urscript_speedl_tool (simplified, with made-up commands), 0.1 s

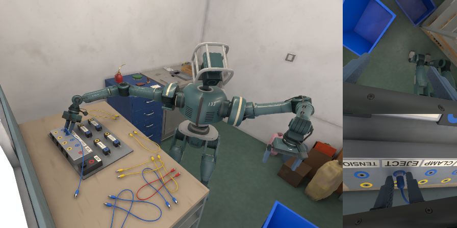R -594 746 918, -21 83 -52, 92 0 -38, 24. L 534 575 577, 0 100 0, -95 0 30, 110. Base. Camera 817, 4 52 85, 100 -8 0

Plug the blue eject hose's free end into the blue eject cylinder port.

right: speedl(in_tool([-0.002, -0.005, -0.015, 0.00, 0.00, 0.00]), a=5)
right: rq_move(200)
left: speedl(in_tool([0.000, 0.000, 0.000, 0.00, 0.00, 0.00]), a=5)
left: rq_move(0)
set_base([0.000, 0.000, 0.00])
